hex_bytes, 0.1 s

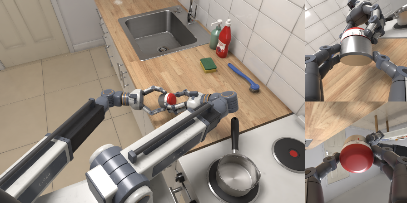R 54 728 639, -81 41 42, -47 -4 -88, 54, tips 0 -36 145, 12 34 146, -12 36 146. L 17 743 653, 99 -3 -11, -8 55 -83, 54, tips 0 36 145, 12 -35 147, -12 -35 147. Camera 1755, -3 75 66, 100 4 0

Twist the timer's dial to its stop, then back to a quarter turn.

8008008007DB7FA64AB16800800800800800800800800800800800800800800800B01800800800800800800800800800
